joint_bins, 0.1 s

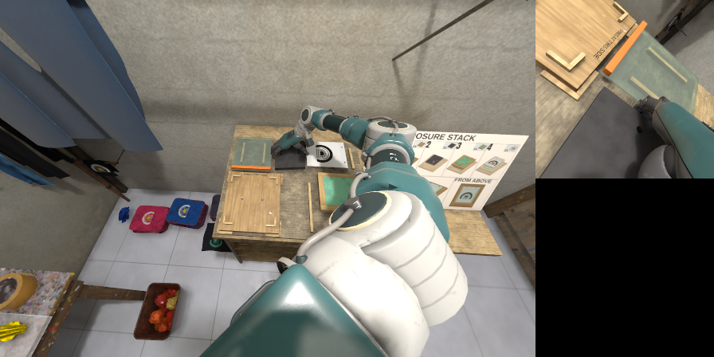R joints 31 63 -51 55 105 -54 -74, 464 -505 33, -15 -15 -98, 69 69 -21, 96, tips 14 -26 115, 21 125 111, 4 125 113, -13 125 110, -28 118 92. Torso joints 827. Base. Head -41 57. Camera 105 -53 734, 41 -35 -84, -66 -75 0

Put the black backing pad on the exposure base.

128 128 128 128 128 128 128 255 128 130 129 128 131 126 128 125 130 128 127 128 128 126 129 128 128 128 128 128 128
